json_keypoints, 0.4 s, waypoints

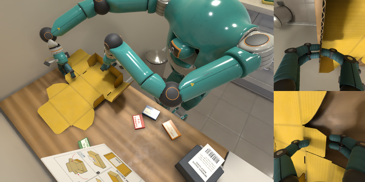R 634 -327 31, 0 39 -92, 25 -89 -38, 47, tips 0 -33 129, 12 31 131, -12 31 131. L 431 -217 96, -3 -44 -90, 97 21 -13, 0, tips 0 10 129, 12 -4 130, -12 -4 130. Base. Camera 645 347 655, -34 -49 -80, -83 56 1
{"right": {"points": [633.5, -374.0, 141.8, 625.1, -297.4, 43.9, 642.2, -357.5, 18.6], "thumb": [0.0, -33.0, 129.5], "index": [11.5, 31.5, 131.0], "middle": [-11.5, 31.5, 130.9]}, "left": {"points": [434.4, -164.0, 204.1, 441.0, -214.7, 95.0, 421.6, -218.8, 97.6], "thumb": [0.0, 10.2, 129.1], "index": [11.5, -4.5, 129.6], "middle": [-11.5, -4.4, 130.4]}, "base": [0.0, 0.0, 0.000]}

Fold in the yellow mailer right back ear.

{"right": {"points": [627.1, -351.5, 142.0, 618.6, -274.9, 44.0, 635.6, -335.3, 18.7], "thumb": [0.0, -33.1, 130.0], "index": [11.5, 31.6, 131.0], "middle": [-11.5, 31.6, 130.9]}, "left": {"points": [434.2, -164.1, 204.6, 440.5, -215.0, 95.6, 421.1, -219.1, 98.3], "thumb": [0.0, -5.5, 117.6], "index": [11.5, 7.4, 123.1], "middle": [-11.5, 8.4, 121.7]}, "base": [0.1, -0.1, 0.000]}
